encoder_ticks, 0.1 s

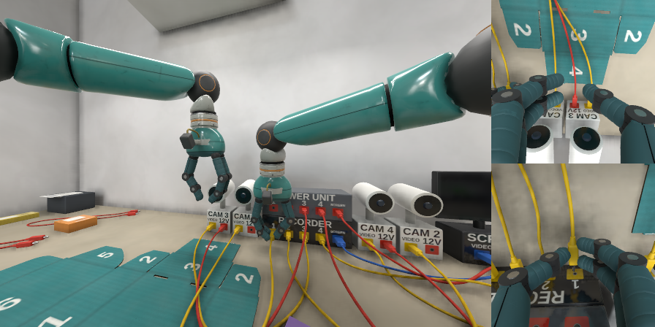R joints 105 26 -82 61 87 -79 -26, 607 -7 892, 15 -1 -99, 12 99 1, 6, tips 0 -11 145, 12 12 146, -12 12 146. L joints 106 54 -74 86 96 -90 -43, 556 143 993, 7 -1 -100, 15 99 0, 21, tips 0 19 146, 12 -18 147, -12 -18 146. Torso joints 449. Base. Head 7 0. Camera 195 10 1064, 99 12 0, 12 -99 0
3239,2349,1119,2739,3035,1153,1755,6,0,-11,145,12,12,146,-12,12,146,3252,2660,1203,3023,3137,1029,1556,21,0,19,146,12,-18,147,-12,-18,146,449,0,0,2048,2126,2049

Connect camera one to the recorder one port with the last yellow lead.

3230,2346,1117,2734,3027,1163,1752,0,0,8,135,12,-5,139,-12,-4,140,3252,2659,1203,3022,3138,1027,1556,20,0,19,145,12,-18,147,-12,-18,146,449,0,0,2048,2126,2049
